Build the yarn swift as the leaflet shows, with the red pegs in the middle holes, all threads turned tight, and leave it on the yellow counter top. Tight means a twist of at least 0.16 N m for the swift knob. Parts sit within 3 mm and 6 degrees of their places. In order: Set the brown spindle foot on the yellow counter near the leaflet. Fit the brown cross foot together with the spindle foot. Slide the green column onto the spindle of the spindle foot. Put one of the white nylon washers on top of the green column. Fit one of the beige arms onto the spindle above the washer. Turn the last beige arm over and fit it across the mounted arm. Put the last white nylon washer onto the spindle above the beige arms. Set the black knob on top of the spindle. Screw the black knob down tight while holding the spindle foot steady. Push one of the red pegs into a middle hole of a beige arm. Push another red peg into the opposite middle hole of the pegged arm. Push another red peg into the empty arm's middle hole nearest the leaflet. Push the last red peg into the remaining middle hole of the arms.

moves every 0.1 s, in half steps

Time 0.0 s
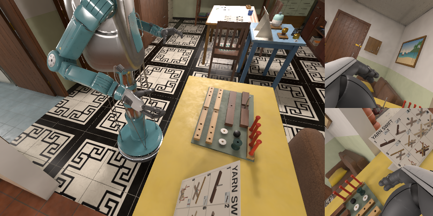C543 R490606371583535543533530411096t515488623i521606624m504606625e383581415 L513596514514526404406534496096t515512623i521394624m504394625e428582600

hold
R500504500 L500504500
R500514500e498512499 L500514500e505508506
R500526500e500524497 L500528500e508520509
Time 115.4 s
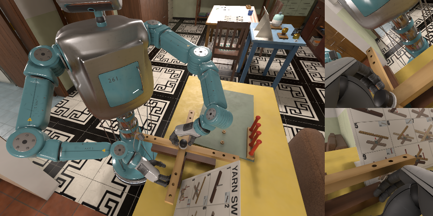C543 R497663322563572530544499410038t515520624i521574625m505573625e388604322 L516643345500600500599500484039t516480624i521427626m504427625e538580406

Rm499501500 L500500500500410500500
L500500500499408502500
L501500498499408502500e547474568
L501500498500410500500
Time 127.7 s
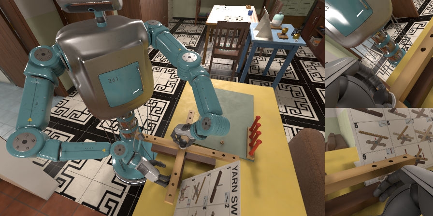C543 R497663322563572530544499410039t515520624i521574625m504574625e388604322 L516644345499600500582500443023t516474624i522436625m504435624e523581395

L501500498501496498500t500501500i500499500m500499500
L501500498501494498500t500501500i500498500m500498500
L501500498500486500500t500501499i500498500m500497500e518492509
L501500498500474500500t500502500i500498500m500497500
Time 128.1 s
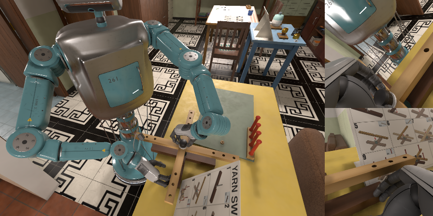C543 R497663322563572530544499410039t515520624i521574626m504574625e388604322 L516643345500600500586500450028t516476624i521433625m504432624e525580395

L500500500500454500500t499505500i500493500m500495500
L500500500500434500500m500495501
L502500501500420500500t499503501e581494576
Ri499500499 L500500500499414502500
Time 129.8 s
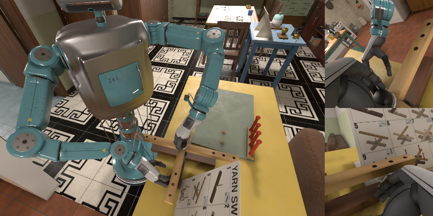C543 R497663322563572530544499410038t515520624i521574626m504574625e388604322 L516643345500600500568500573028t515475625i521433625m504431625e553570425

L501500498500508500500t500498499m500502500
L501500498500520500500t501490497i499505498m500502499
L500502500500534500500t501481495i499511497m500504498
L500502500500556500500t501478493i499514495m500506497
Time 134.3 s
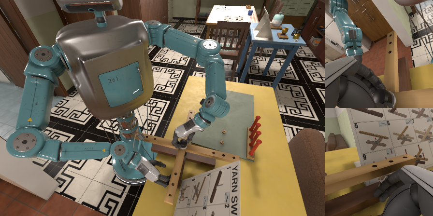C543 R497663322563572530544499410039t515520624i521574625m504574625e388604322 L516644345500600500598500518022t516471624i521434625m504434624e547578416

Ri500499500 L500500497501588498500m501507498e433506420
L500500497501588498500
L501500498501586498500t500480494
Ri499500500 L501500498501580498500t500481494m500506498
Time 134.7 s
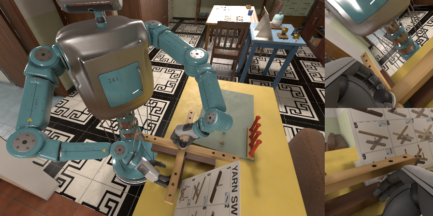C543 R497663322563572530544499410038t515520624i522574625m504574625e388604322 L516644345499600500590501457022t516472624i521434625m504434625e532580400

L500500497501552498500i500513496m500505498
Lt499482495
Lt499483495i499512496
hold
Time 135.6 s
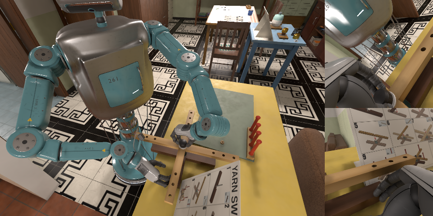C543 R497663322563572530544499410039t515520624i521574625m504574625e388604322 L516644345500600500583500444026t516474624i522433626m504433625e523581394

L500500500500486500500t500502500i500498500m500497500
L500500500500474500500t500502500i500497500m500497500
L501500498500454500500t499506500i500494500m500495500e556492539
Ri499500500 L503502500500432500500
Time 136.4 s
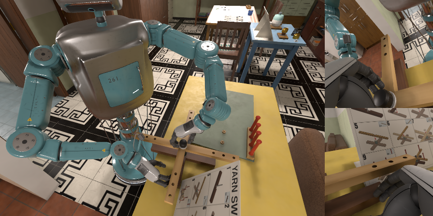C543 R497663322563572530544499410038t515520624i521573626m504574625e388604322 L516643345501600500598499520039t515480624i521426626m504427625e546578414

L500502500499414502500e545472564
L501500498499414502500
L500500497499432502500
L498500499499466502500
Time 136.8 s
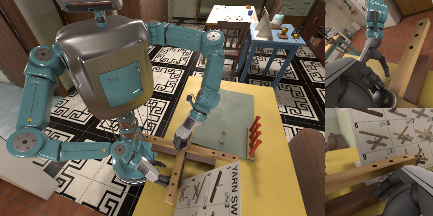C543 R497663323563572530544499410039t515520624i521575625m504574625e388604322 L516644345501600500571500571039t515480624i521426626m504427625e553571425

hold
L501500498
Ri499499501
Lt500497500i500503500m500502501
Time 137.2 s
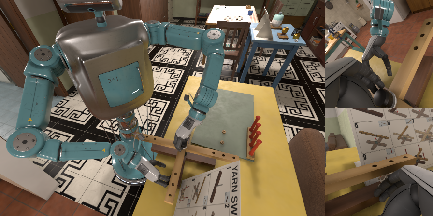C543 R497663323563572530544499410039t515520624i521574625m504574625e388604322 L516643345500600500568500574039t515480624i521426626m504427625e553570425

Lt500494500i500505500m500508501
L498500499500502500500i500505500m500505500
L498500499500504500500t500495500i500506500m500506500
L501502498500508500500t500501500i500506500m500504500
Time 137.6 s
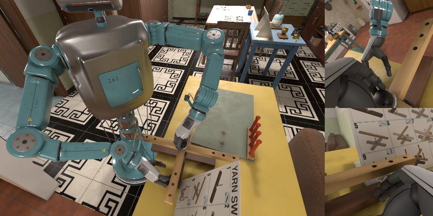C543 R497663322563572530544499410038t515520624i521574626m504574625e388604322 L516643345500600500569500572027t515476625i521433626m504433626e553571425

L501502498502520501500t500494499i500503499m500502499
L500502500500534500500t501486496i499506497m500504498
L503502500500556500500t500484496i499507497e483526472
L503500500500576500500t500484496i499508498m500504499
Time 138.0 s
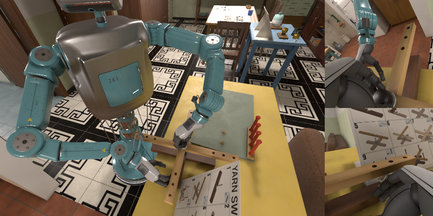C543 R497663322563572530544499410038t515520624i521574626m504574625e388604322 L516644345500600500588500547024t516473624i521434625m504435625e551575422

L501500498500584500500t500481495i500512497m501506498
L501500498500586500500t501478493i500514496m501507497
Ri500500499 L501500498500586500500t500478493e434506421
L500500497501588498500t500478493i499515496m500509497
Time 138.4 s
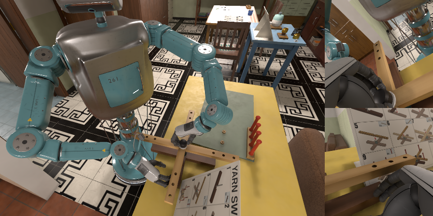C543 R497663322563572530544499410038t515520624i521574625m504574625e388604322 L516644345499600500599501486023t516472624i522435625m504435625e541580408

L501500498501588498500t500479493i499514496
Ri499500500 L501500498501580498500t500480494i499513496
L500500497501550498500t500481494i499512496m501507497
L498500499500520497500t500482495i499511497m501507498
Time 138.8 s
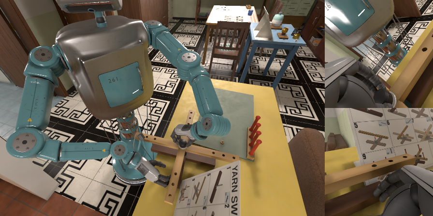C543 R497663322563572530544499410039t515520624i522574625m504574625e388604322 L516644345499600500583501444023t516473624i522435625m504435625e523581395

Lt500484495i499510497m500506498
Lt499484496i499509497
Ri498499501 Lt499485496
L501500498t500493498i500504499m500503499
Lt501500500i500500501m501500500
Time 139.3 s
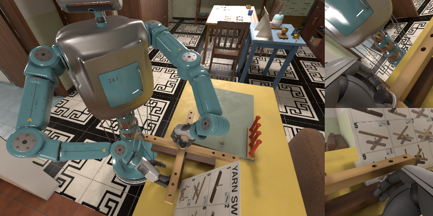C543 R497663322563572530544499410039t515520624i521574625m504574625e388604322 L516644345500600500582500443023t516473624i522435625m504435625e524580395

L501500498500496500500t500501500i500499500m501499500
L501500498500494500500t500501500i500499500m500498500
L501502498500486500500t500501500i500498500m500498500
L501502498500474500500t500502500i500497500m500497500
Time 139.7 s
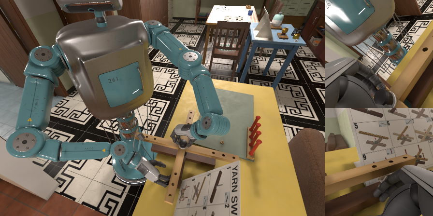C543 R497663322563572530544499410038t515520624i521574626m504574625e388604322 L516644345500600500585500447028t516476624i522433625m504433625e525580396

Ri499500500 L500500500500454500500t500506500i500493500m500493500e555494536
L502500501500434500500t499504500
L502500501500420500500i499496500
L500500500499414502500e575492576
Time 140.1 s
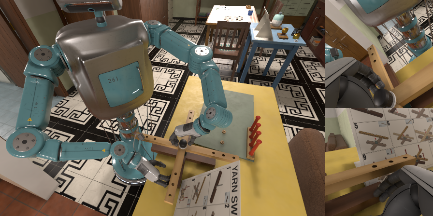C543 R497663322563572530544499410038t515520624i521574626m504574625e388604322 L516644345501600500599499489039t516480624i522426626m504426625e539580406

L500500500499412502500
L500500500499412502500
L500500500499414502500e544472561
L500500497499414502500
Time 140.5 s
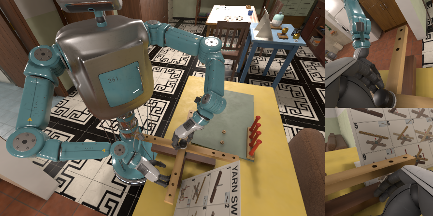C543 R497663322563572530544499410039t515520624i521574626m504574625e388604322 L516643345501600500587499550039t515480624i521426625m504426625e551575421

Ri500500499 L498500499499432502500
L498500499499466502500
hold
Ri499499500
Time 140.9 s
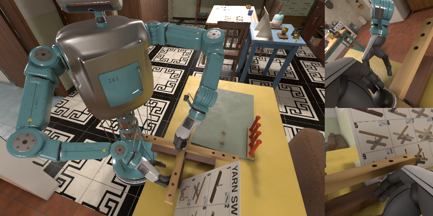C543 R497663322563572530544499410039t515520624i522574625m504574625e388605322 L516644345500600500567500574039t515480624i521426625m504426625e553570425

hold
Ri499499501 Lt500496500i500503500m500503500
L500500500t500494500i500505500m500505500
L500500500502502501500i500505500m500505500
L500500500502506501500t500495500i500505500m500505500
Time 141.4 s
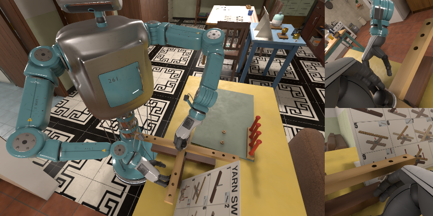C543 R497663322563572530544499410039t515520624i521574625m504574625e388604322 L516643345500600500568500573030t515476625i521430626m504430625e553570425

L500500500500508500500t500501500i500505500m500505500
L500502500500520500500t500498499i500502499m500501499
L501502498500534500500t500489497i500506498m500502498
Ri498499500 L503502500500556500500t501480495i500511497m500504498e482526471
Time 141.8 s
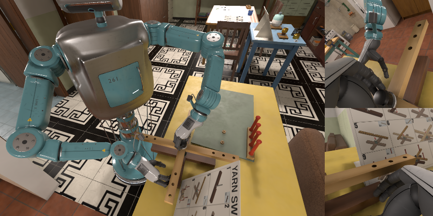C543 R497663322563572530544499410038t515520624i521574626m504574625e388604322 L516644345500600500578500563026t516474624i521433625m504433625e552574424

L503500500500576500500t502475492i499515495m500507498
L500500500500584500500i499516495
L500500500500586500500t501477492i499518494m500508497
Ri499500500 L501500498500586500500
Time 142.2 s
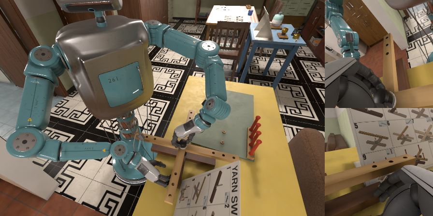C543 R497663322563572530544499410038t515520624i521573626m504574625e388604322 L516644345500600500600500510023t516472624i521433625m504434625e544579412

L501500498500586500500t501479493i500517495m501507498e424502418
L501500498501588498500i500516495
L501500498500582497500t501480494i500515495m501506498
L500500500500552497500t501482495i499514496
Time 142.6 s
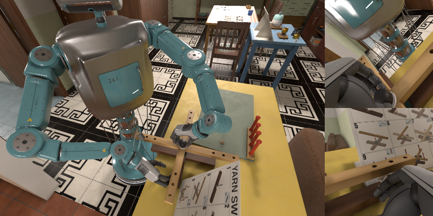C543 R497663322563572530544499410038t515520624i521573625m504574625e388604322 L516644345499600500587501450023t516472624i521434625m504434625e527580396

Lt501483495i499513496m500505498
hold
Lt501483495i500512496
Lt501484496i500511497
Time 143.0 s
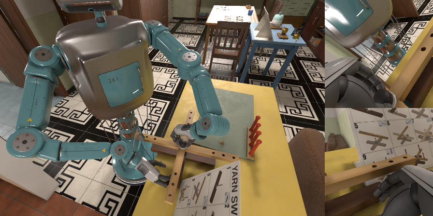C543 R497663322563572530544499410038t515520624i521574625m504574625e388604322 L516644345500600500582500443023t516473624i521434625m504435625e524580395

Lt500492498i500506498m500502499
Lt500499500i499500500m500500501
L501500498500498500500t500501500i499499500m500499500
L501500498500494500500t500501500i500498500m500498500
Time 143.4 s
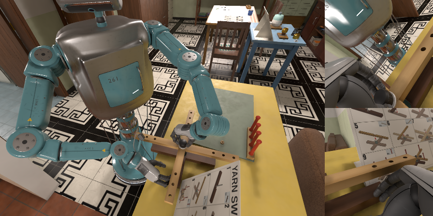C543 R497663322563572530544499410038t515520624i521574625m504574625e388604322 L516643345500600500583500444026t515474625i521433625m504434625e524580395

L501502498500486500500t500501500i500498500m500498500
L500502500500474500500t500502500i500497500m500497500
L500500500500454500500t500506500i500495500m500494500
L500500500500432500500e574492558
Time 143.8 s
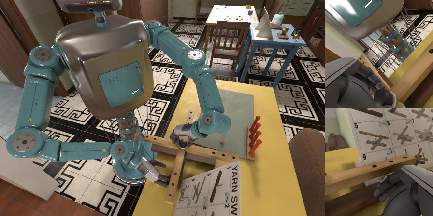C543 R497663322563572530544499410039t515520624i521574625m504574625e388604322 L516644345501600500592499461032t515477624i521429625m504430625e531580399

L502500501500420503500
Ri500501500 L500500500500414503500t500501500
L498500499499414502500e565488576
L500500500500414500500
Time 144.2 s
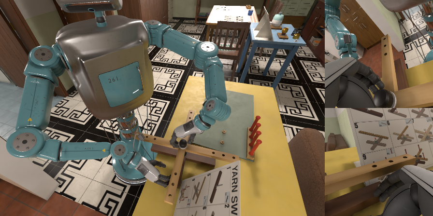C543 R497663322563572530544499410039t515520624i521574625m504574625e388604322 L516644345500600500598499520039t515481624i521427625m504427625e546578414

Ri499500500 L500500500499414502500
L500500497499414502500e533458550
L498500499499432502500
L498498499499466502500
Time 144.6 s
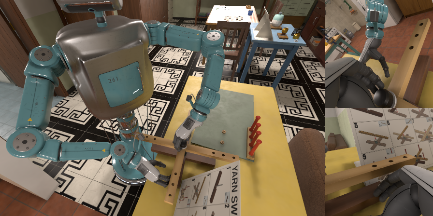C543 R497663322563572530544499410039t515520624i521574625m504574625e388604322 L516644345500600500571500571039t515480624i521427625m504427625e553571424

hold
hold
hold
Lt500496500i500502500m500502500
L502502501500502500500t500494500i500508500m500505500
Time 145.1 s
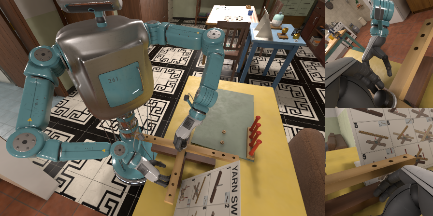C543 R497663322563572530544499410039t515520624i521574625m504574625e388604322 L516643345500600500568500574038t515480624i521427625m504427625e553570425

Ri498500500 L502502501500504500500i500504500
L501502498500508500500t500495500i500505500m500505500
L501502498500520500500t500496500i499500500m500505500
Ri499499501 L500502500500534500500t500499500i499500500
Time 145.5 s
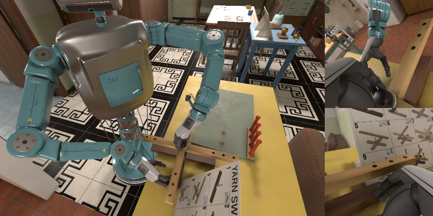C543 R497663323563572530544499410039t515520624i521574625m504574625e388604322 L516644345500600500573500568027t516474625i521432625m504433625e553572425

L503500500501556498500t500492498i500506499m500501500
L503502500501576498500t500482495i500512497m501504498
L500502500502586501500t501477492i500516495m501506497e455522436
Ri499500500 L500502500500586500500t500479493i500514496
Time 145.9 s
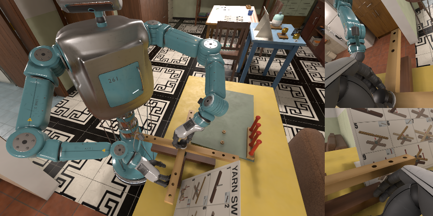C543 R497663322563572530544499410038t515520624i521573626m504574625e388604322 L516644345500600500597500525023t516471624i521434625m504434625e547578416

L501500498500586500500i499514495m500508497
L501500498500586500500i499514496
L501500498501586498500
Ri499501499 L501500498501582498500t501481494i500513496m501507498
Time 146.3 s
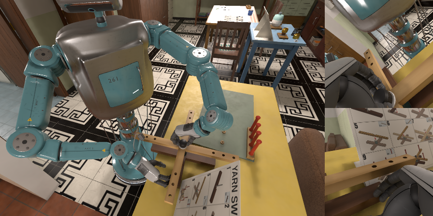C543 R497663322563572530544499410038t515520624i521573626m504574625e388604322 L516644345499600500593501464022t516471624i521434625m504434625e532581400

L500500500501552498500
L500500500500520497500t500482495i499512497
Lt500483495
Li499511497m500506498
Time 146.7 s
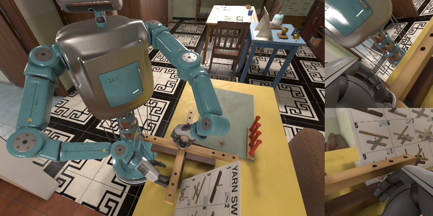C543 R497663323563572530544499410039t515520624i521574625m504574625e388604322 L516644345499600500582500443023t516472624i521434625m504434625e523581395

Lt500489497i500507498m500504498
Ri499500501 Lt500494499i500504499m500502499
Lt500499500i499500500m501500500
L500500500500496500500t500501500i500499500m500499500
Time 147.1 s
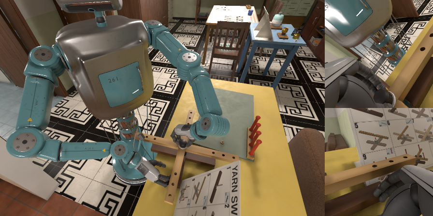C543 R497663322563572530544499410039t515520624i521574625m504574625e388604322 L516644345500600500582500443025t516473625i521434625m504434625e523581395

Ri499500500 L500500500500494500500t500501500i500498500m500498500
L501500498500486500500t500501500i500498500m500498500
L501502498500474500500t500502500i500497500m500497500e530494517
L500502500500456500500t500506500i500494500m500494500
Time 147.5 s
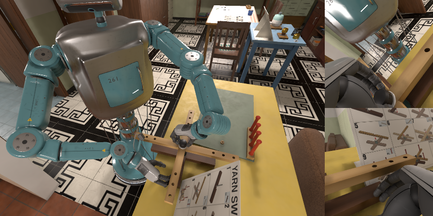C543 R497663322563572530544499410039t515520624i521574625m504574625e388604322 L516644345500600500588500452029t516475625i521431626m504431625e527580397

L500500500500434500500m500495500
L500500500499418502500i500497500e582494571
L500500500499414502500
L500498500499414502500
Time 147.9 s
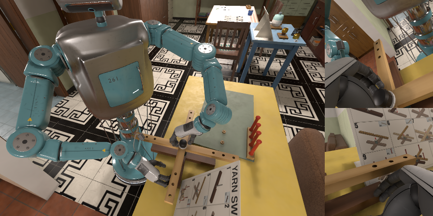C543 R497663322563572530544499410039t515520624i521574625m504574625e388604322 L516644345501600500600499505039t516480625i521426625m504426625e543579411

L498500499499414502500e554482571
L501500498499414502500t499500500
L501500498499414502500
L500500497499432502500
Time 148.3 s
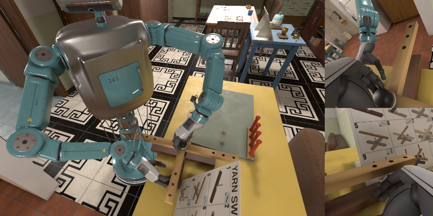C543 R497663322563572530544499410039t515520624i521574625m504574625e388604322 L516644345501600500578499563039t515481625i521426625m504426625e552574424

L498500499499466502500
Ri499499501 L498500499
hold
hold
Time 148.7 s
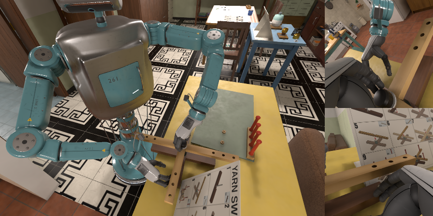C543 R497663322563572530544499410038t515520624i521573626m504574625e388604322 L516644345500600500568500574039t515480625i521426625m504426625e553571425

Lt500496500i500503500m500503500
Ri499500500 L500502500502502501500t500494500i500505500m500508500
L500500500502504501500i500505500m500505500
Ri499500499 L501500498500508500500t500495500i500505500m500505500e498500496
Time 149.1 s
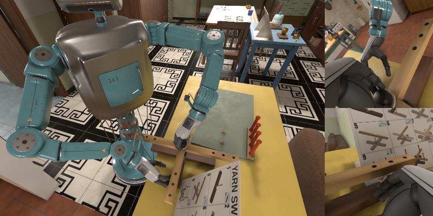C543 R497663322563572530544499410038t515520624i521573626m504574625e388604322 L516644345500600500569500572029t515476625i521431626m504432625e553571425

L501500498500520500500t500495500i500505500m500504500e496508495
Ri499500499 L501500498500534500500t500497499i500502499m500501499
L501502498500556500500t501489497i500506498m500502499
L503502500500576500500t501481494i500510497m500504498
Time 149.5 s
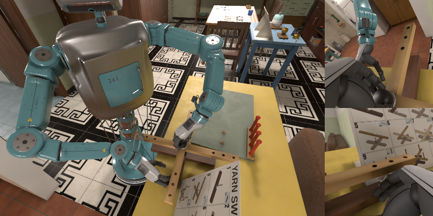C543 R497663322563572530544499410039t515520624i521574625m504574625e388605322 L516644345500600500588500547025t516473624i521433625m504433625e551576422

L500500500500586500500t501480494i499512497m500506498e457522438
L500500500500586500500t501477492i499515495m500508497
Ri499500501 L501500498500586500500t500478493
L501500498500586500500i500516495m500509497
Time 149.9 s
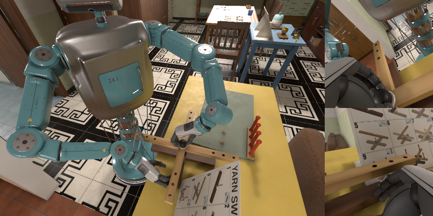C543 R497663322563572530544499410039t515520624i521574625m504574625e388604322 L516644345499600500599501486023t516472624i521434625m504434625e541580408

L500500497501586498500
L500500497501582498500i499514496m501508498
L498500499501552498500t500479493i499513496m501507498
L500500500500520497500t500480494i499512497
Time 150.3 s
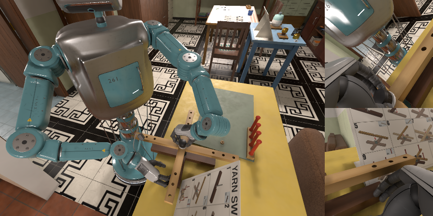C543 R497663322563572530544499410038t515520624i521573626m504574625e388604322 L516644345499600500583501444023t516472624i522434625m504434625e524581395

Lt500481495m500506498
Lt500482495i499511497
L501500498501500498500t500483495i499510497
Ri498501500 Lt500484495i499509497m500505498
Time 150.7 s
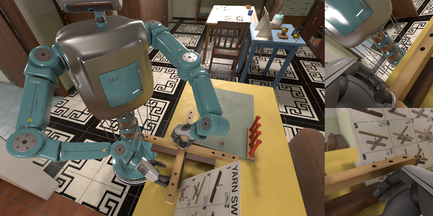C543 R497663322563572530544499410038t515520624i521574626m504574625e388604322 L516644345500600500582500443023t515473624i521434625m504434625e524581395

Lt500485496
Lt500486496i499508497
Lt500493498i500504499m500503499
Ri499500500 L500500500500498500500t501500500i501500500m500501500
L500500500500496500500t500501500i500499500m500499500
L501500498500494500500t500501500i500498500m500498500
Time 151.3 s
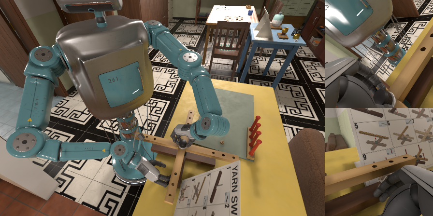C543 R497663322563572530544499410039t515520624i521574625m504574625e388604322 L516644345500600500583500444026t515475624i522433625m504434625e524581395

L501500498500486500500t500501500i500498500m500497500e515492506
L500500500500474500500t500502500i500497500m500497500
L500500500500456500500t500506500i500494500m500494500
L500500500500434500500t500505500i500495500
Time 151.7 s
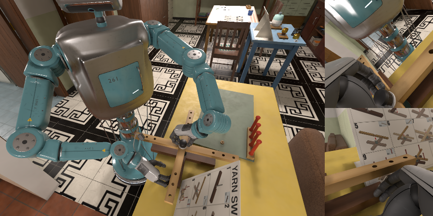C543 R497663322563572530544499410039t515520624i521574625m504574625e388604322 L516644345500600500592500461033t515477624i521430625m504430625e531580399

Ri500501500 L500502500500418500500t500503500
L500500500499414502500e576492579
L500500500499414502500
Ri499500500 L501500498499414502500
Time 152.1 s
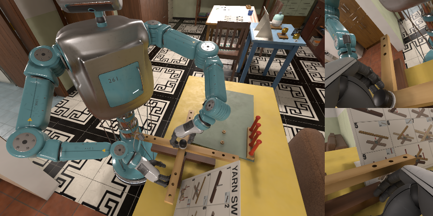C543 R497663322563572530544499410039t515520624i521574625m504574625e388604322 L516644345501600500598499520039t515480624i521426625m504426625e546578415

L500500497499414502500e543472562
L500500497499414502500
L498500499499432502500
L498498499499466502500
